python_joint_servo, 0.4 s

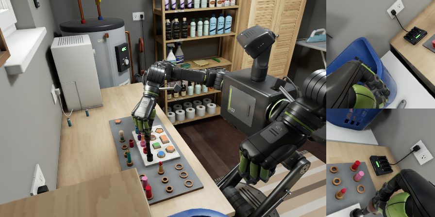R joints 103 25 -80 88 83 -72 29, 564 -12 172, 0 1 -100, 80 60 1, 0, tips 16 47 123, 23 52 126, 7 50 123, -10 40 61, -21 40 56. L joints 131 69 -87 84 96 -95 7, 477 421 304, 0 1 -100, -98 19 0, 0, tips 15 -41 123, 24 -49 125, 6 -50 125, -10 -41 61, -22 -40 55. Torso joints 339. Camera 786 659 674, -34 -80 -49, -91 41 -3
right.servo_j([1.804, 0.444, -1.388, 1.542, 1.454, -1.264, 0.505])
right.gripper.move(0.000)
right.move_thumb(0.016, 0.047, 0.123)
right.move_index(0.023, 0.052, 0.126)
right.move_middle(0.007, 0.050, 0.123)
right.move_ring(-0.010, 0.040, 0.061)
right.move_little(-0.021, 0.040, 0.056)
left.servo_j([2.292, 1.205, -1.518, 1.472, 1.682, -1.650, 0.114])
left.gripper.move(0.000)
left.move_thumb(0.015, -0.041, 0.123)
left.move_index(0.024, -0.049, 0.125)
left.move_middle(0.006, -0.050, 0.125)
left.move_ring(-0.010, -0.041, 0.061)
left.move_little(-0.022, -0.040, 0.055)
torso.move(0.339)

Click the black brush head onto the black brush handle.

right.servo_j([1.800, 0.444, -1.393, 1.541, 1.451, -1.265, 0.504])
right.move_thumb(0.019, 0.075, 0.107)
right.move_index(0.019, 0.034, 0.117)
right.move_middle(0.005, 0.039, 0.116)
right.move_ring(-0.010, 0.041, 0.057)
right.move_little(-0.021, 0.040, 0.052)
left.move_thumb(0.016, -0.044, 0.123)
left.move_index(0.023, -0.049, 0.124)
left.move_middle(0.006, -0.049, 0.124)
left.move_little(-0.021, -0.040, 0.055)
